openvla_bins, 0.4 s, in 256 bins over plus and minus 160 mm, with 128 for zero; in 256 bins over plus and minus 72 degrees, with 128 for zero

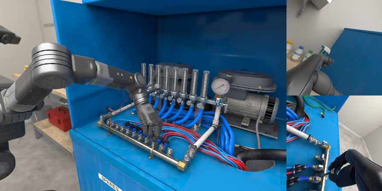R 38 163 650, 0 94 34, 55 29 -79, 1, tips 14 37 125, 25 55 127, 6 51 124, -9 40 61, -21 39 55. L -423 -226 1130, 84 32 -45, -55 53 -65, 96, tips 15 12 123, 21 -106 124, 4 -106 125, -13 -107 122, -28 -104 102. Camera 1315, 0 -94 -34

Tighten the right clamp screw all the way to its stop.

129 128 127 128 59 103 0 129 131 127 128 127 127 128 128 128 128 128 127 128 129 126 128 128 127 128 128 128 255 128 128 128 128 128 128 128 128 128 128 128 128 128 128 128
